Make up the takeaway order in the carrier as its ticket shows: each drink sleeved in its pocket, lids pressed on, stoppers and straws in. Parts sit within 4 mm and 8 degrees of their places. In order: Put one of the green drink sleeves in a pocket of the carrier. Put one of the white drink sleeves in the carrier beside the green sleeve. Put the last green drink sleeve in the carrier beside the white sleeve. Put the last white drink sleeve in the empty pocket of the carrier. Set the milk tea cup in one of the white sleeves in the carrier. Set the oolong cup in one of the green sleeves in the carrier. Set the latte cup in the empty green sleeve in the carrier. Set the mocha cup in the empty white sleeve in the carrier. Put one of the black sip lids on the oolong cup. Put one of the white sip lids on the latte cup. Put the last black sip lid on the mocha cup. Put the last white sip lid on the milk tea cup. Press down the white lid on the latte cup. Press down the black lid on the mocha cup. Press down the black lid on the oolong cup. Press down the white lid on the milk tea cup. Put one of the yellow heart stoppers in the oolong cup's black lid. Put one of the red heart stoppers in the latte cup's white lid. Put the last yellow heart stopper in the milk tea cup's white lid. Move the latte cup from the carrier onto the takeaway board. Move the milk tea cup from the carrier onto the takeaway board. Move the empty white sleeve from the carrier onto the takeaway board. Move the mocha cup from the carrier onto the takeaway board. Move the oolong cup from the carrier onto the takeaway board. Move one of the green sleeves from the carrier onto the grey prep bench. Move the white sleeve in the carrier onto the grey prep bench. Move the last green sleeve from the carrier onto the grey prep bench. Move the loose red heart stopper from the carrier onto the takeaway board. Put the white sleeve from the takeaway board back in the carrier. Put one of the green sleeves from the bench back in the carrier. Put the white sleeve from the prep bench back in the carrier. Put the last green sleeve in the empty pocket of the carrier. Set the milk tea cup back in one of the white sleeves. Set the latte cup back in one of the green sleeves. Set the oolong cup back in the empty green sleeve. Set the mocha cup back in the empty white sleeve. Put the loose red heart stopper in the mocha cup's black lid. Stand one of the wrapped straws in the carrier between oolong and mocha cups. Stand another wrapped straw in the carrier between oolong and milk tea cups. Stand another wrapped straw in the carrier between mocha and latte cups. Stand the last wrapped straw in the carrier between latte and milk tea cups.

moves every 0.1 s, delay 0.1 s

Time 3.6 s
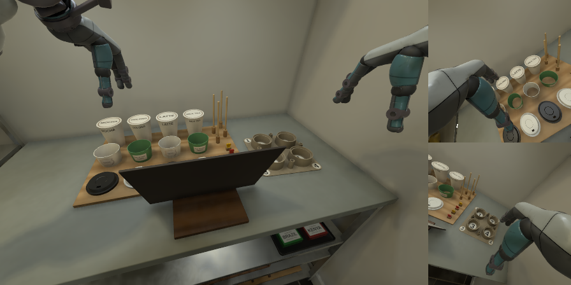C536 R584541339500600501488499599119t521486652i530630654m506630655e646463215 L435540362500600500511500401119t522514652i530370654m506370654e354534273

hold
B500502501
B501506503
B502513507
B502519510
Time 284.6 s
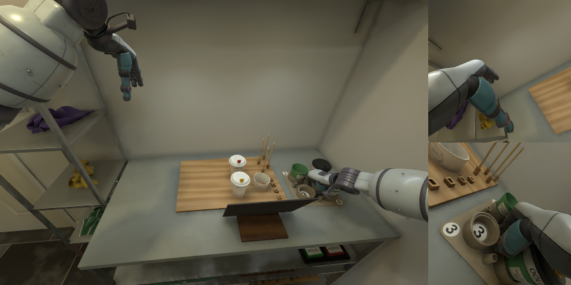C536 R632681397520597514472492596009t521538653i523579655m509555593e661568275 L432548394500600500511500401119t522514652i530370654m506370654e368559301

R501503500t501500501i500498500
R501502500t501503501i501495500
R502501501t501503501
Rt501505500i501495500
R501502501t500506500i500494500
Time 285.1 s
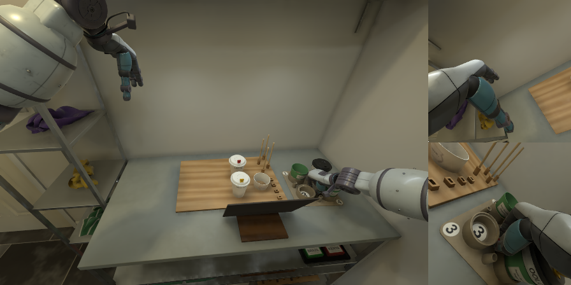C536 R632681397520597514472492596004t521540654i524575655m509555593e661568275 L432548393500600500511500401119t522514652i530370654m506370654e367559301

Rt500506500i500494500
Rt501502499i500498499
Rt501506498i501495498m500500499
Rt502510497i502491497m500499496
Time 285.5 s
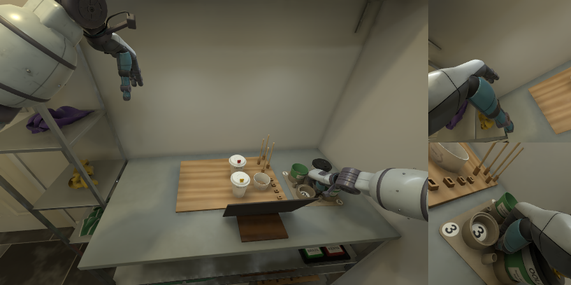C536 R632681397520597514472492596001t521542654i524572655m509555593e661568274 L432548393500600500511500401119t522514652i530370654m506370654e367559301

Rt502512496i502489496
Rt502508497i501492497m500500496
Rt501504499i500495498m500500496
Rm500500496
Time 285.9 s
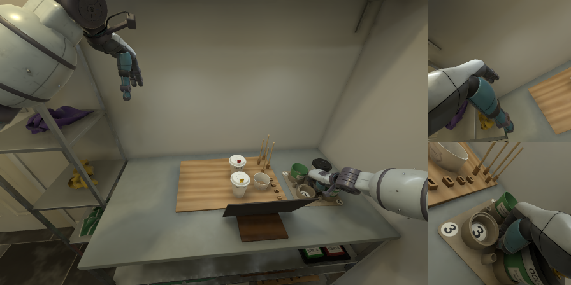C536 R632681397520597514472492596000t521547652i525569654m509554588e661568274 L432548393500600500511500401119t522514652i530370654m506370654e367559301

Ri501496499m500500496
hold
R500500499
R501497500
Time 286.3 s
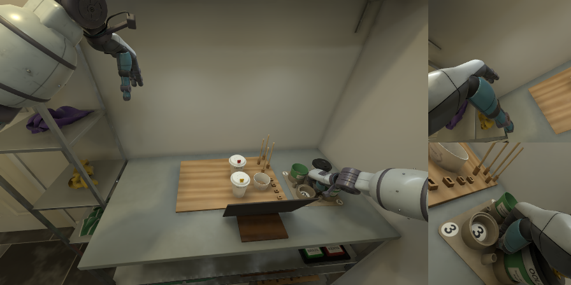C536 R632681397520597514472492596000t520547652i525569654m509554584e661568274 L432548393500600500511500401119t522514652i530370654m506370654e367559301

R501495500
R500494500i500496499
R500492499m500501499
R500491499t500497501i499504501m500500510
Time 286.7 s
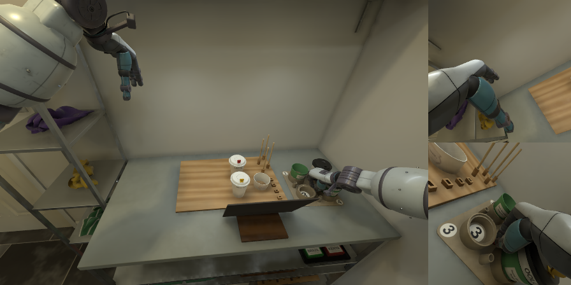C536 R632679397520597514472492596000t521549652i525566654m509554583e662567274 L432548393500600500511500401119t522514652i530370654m506370654e367559301

R500491500t501501501i500500501m500500510
R500492500i500499501
R500491500t500503501
R500491500t500499500i500499500
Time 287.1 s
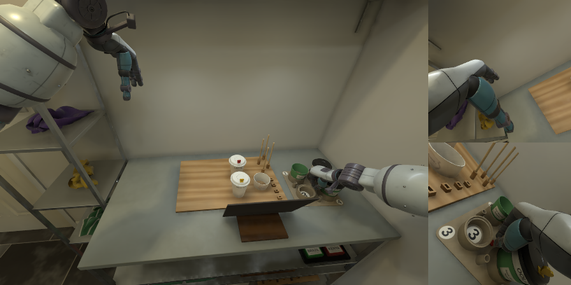C536 R632675397520597514472492596000t521549653i525567655m509554593e663565272 L432548393500600500511500401119t522514652i530370654m506370654e367559301

R499492500t501505498i501495498m500500499e501493499
R500495499t501509497i501490497m500499496
Rt501511497i502490497
Rt500503499i500497499m500500496
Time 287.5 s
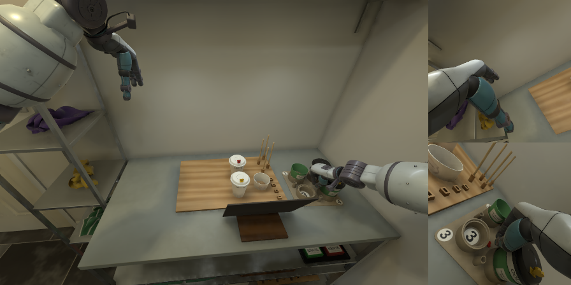C536 R632672397520597514472492596000t521550653i525565655m509554591e663563272 L432548394500600500511500401119t522514652i530370654m506370654e367559301

Rm500500496
R500500501i500498499m500500496
Rt501503499m500500497
L500501500
R500500499
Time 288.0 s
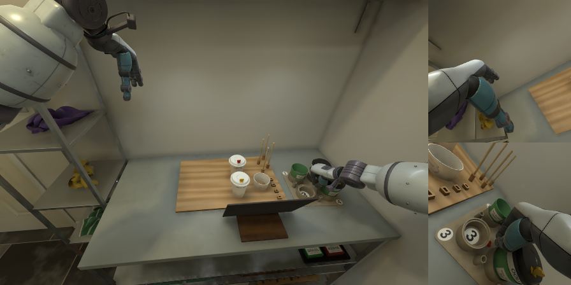C536 R632672397520597514472492596000t521549653i525566655m509554585e663563272 L432548394500600500511500401119t522514652i530370654m506370654e367559301

hold
hold
R499495499t501502499
R497490498
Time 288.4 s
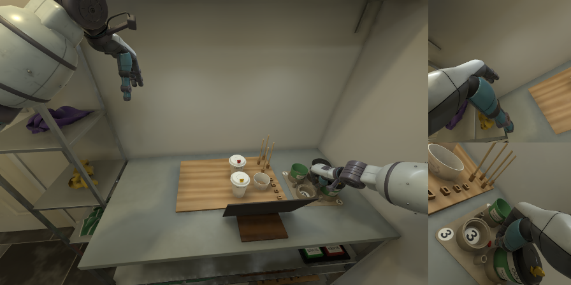C536 R632672397520597514472492596000t521549653i525566655m509554585e663563272 L432548394500600500511500401119t522514652i530370654m506370654e367559301

R495484498t500502499
R493480497
R494471498m500500501
R495464499499501500500i501498500
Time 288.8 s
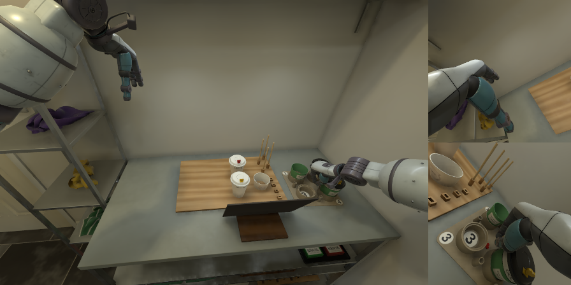C536 R630665396520597514472492596000t521549652i525566655m509554585e664561269 L432548394500600500511500401119t522514652i530370654m506370654e367559301

R497464503497505503500
R500468506496509506500
R503474508494511507500i500498499
R505478509494512507500
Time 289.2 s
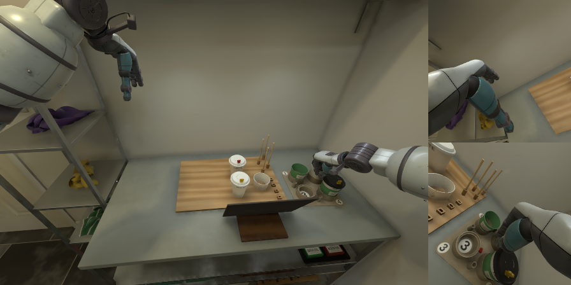C536 R629651397517598510479494598000t521549652i526566655m509554586e666557267 L432548394500600500511500401119t522514652i530370654m506370654e367559301

R504484508495510506500i500498499
R503489505497507504500
R501494502498504502500
hold
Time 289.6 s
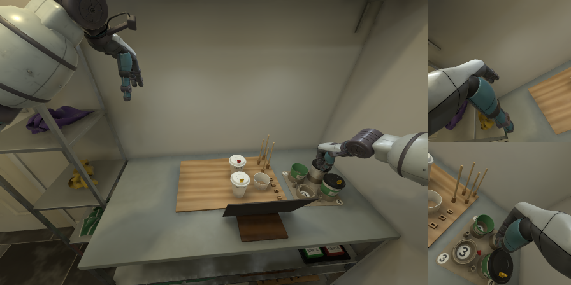C536 R630643399508600501494500600000t521549652i525566655m509554586e665556269 L432548394500600500511500401119t522514652i530370654m506370654e367559301

hold
hold
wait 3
R500501501
hold
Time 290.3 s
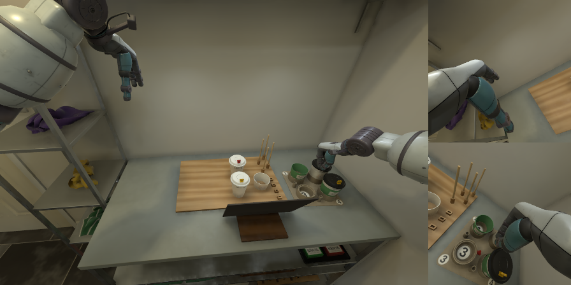C536 R630643400508600500495500600000t521549652i525566655m509554586e665556269 L432548394500600500511500401119t522514652i530370654m506370654e367559301

hold
hold
Rt500501500i500501500
Rt500488503i499517503m499499513
Rt500472504i500537504m498512543
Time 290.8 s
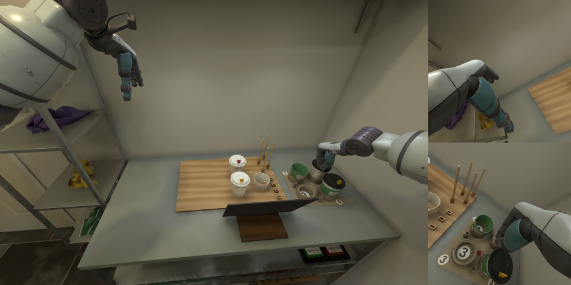C536 R630643400508600500495500600000t521548653i525567655m509554586e665556270 L432548394500600500511500401119t522514652i530370654m506370654e367559301

Rt501453502i505552500m499546563
Rt501454498i506544496m501573551
Rt500465495i507526495m502563524
Rt500481496i505512497
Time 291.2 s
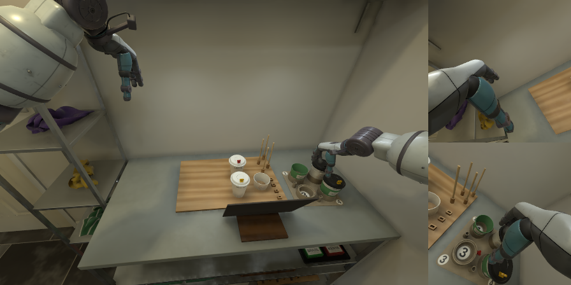C536 R630643400508600500495500600095t522500655i529622656m508609654e665556270 L432548394500600500511500401119t522514652i530370654m506370654e367559301

Rt500491498i503504499m501512500
hold
Ri501501500
hold
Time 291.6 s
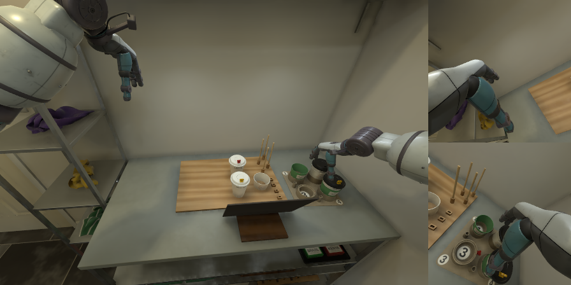C536 R630643400508600500495500600119t522486652i533629654m509630655e665556270 L432548394500600500511500401119t522514652i530370654m506370654e367559301

R502498501500501500500t500503501i500494501m500497500
R504495503500504500500t500504501i500493501m500495500
R505494506501506501500t500504501
R505497508501508501500t500504501m500496500
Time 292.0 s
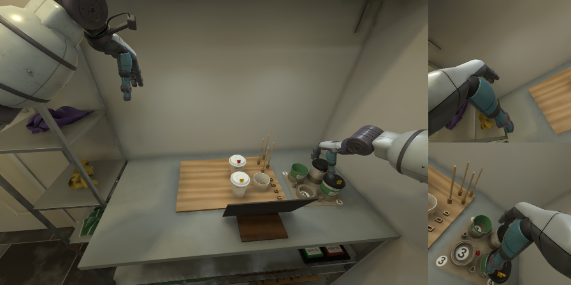C536 R631641401508600500499500600115t522490653i534623655m509626655e665556270 L432548394500600500511500401119t522514652i530370654m506370654e367559301

R508500509500510501500t500507502i500498501m500498500
R510502512500513501500t500502500i500499500e495500512
R513504514501515501500t500502500i500499500m500499500
R513505515501516501500t500507501i500496500m500496500
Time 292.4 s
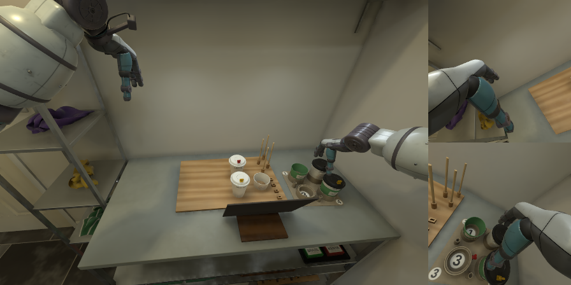C536 R635642405505600499516500599108t522495654i534622655m509624655e663557273 L432548394500600500511500401119t522514652i530370654m506370654e367559301

R513506515501517501500t499499500i500501500m500499500
R513506516501517500500
R513508516501517500500t500495499
R514509515501517501500
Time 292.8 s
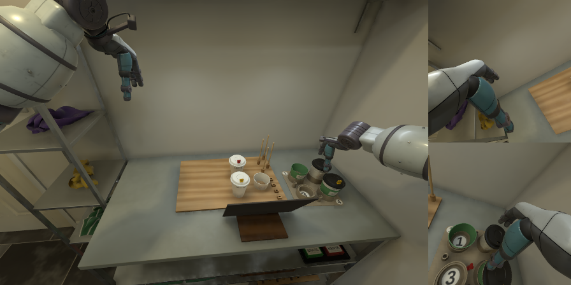C536 R640644412503600499541499591108t521494654i534622655m509622655e660559280 L432548394500600500511500401119t522514652i530370654m506370654e367559301

R513510514501516501500
R511511512501514500500
R508512509500510500500e491504514
R504513505500505500500e494502510
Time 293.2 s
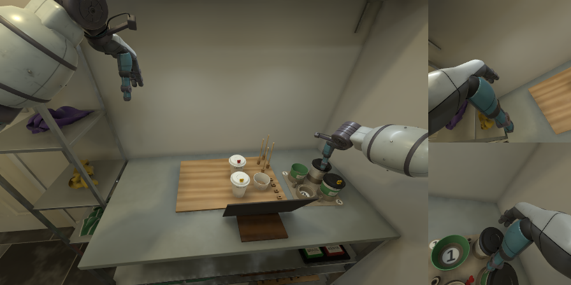C536 R645649418501600500560500580109t521493654i534623655m509623655e656562287 L432548394500600500511500401119t522514652i530370654m506370654e367559301

R502509503
R500504501500501499500
hold
hold
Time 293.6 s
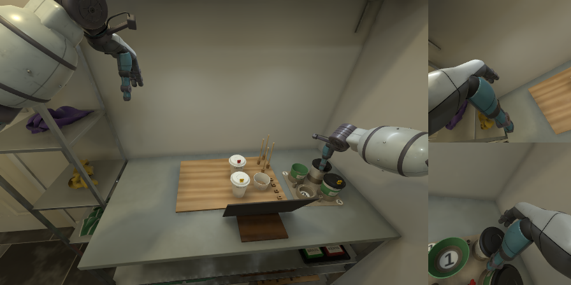C536 R646652419501600499563500578109t521493654i534623655m509623655e654563290 L432548394500600500511500401119t522514652i530370654m506370654e367559301

R500501499
hold
hold
R499511499501500501500t500502500i500498500m500497500
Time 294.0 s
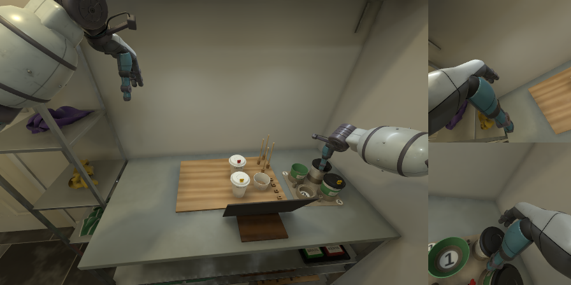C536 R646652419502600499563499578109t521493654i534623655m509623655e654563290 L432548394500600500511500401119t522514652i530370654m506370654e367559301

R498522499t500503501i500499500m500498500
R499522499t500515502i500493501m500493500
R500514500t500501500i500499500m500499500
R500507500t500503500i500498500m500497500
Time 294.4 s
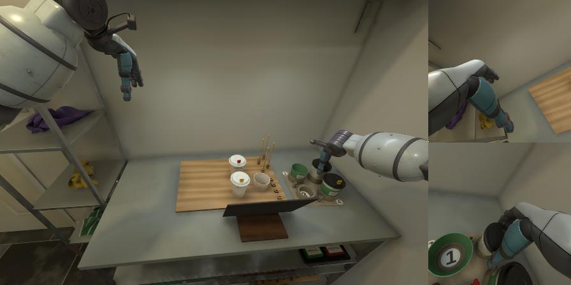C536 R646659418501600500563499578096t522501655i534618655m509618655e653566290 L432548394500600500511500401119t522514652i530370654m506370654e367559301

Rt500513501i499493501m500492500
Rt501523501i499488501m500488499
Rt500493498i500503499m500504500
Rm500501500
